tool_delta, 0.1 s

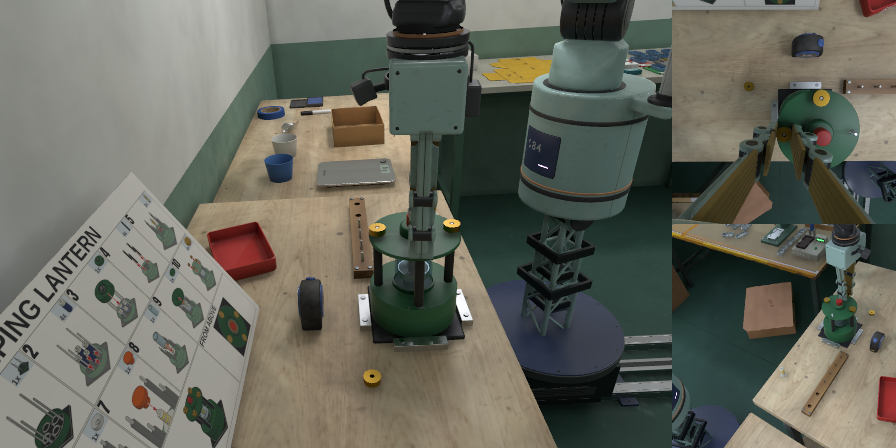R 95 344 562, 0 100 0, 14 0 99, 23. Base. Camera 525, -3 49 87, 100 6 0

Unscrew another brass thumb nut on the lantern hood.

R500500500500500457477
